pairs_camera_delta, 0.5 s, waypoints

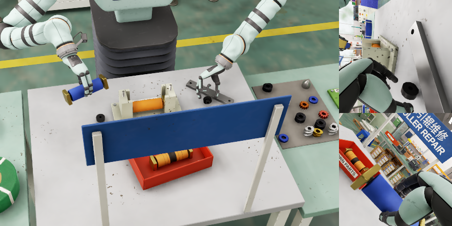R -261 -73 1518, 12 84 53, 51 40 -76, 31, tips 14 17 104, 18 60 105, 3 60 106. L 136 -63 1730, 2 97 24, 99 -5 13, 30, tips 13 -10 104, 13 -68 106, 5 -37 63. Base. Camera 1263, 5 -67 -74

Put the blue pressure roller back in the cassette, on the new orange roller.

R: position x=+0 y=-1 z=+0 grip=-15 thumb thumb_x=+2 thumb_y=+25 thumb_z=-8 index index_x=-1 index_y=-17 index_z=-5 middle middle_x=+1 middle_y=-7 middle_z=-2 | L: position x=-1 y=+12 z=+13 rotation rx=-1.0 ry=+1.4 rz=+0.4 grip=-2 thumb thumb_x=+0 thumb_y=-2 thumb_z=+0 index index_x=+0 index_y=+1 index_z=+0 middle middle_x=+0 middle_y=+0 middle_z=-1 | base forward=+0 left=+0 turn_left=+0.0
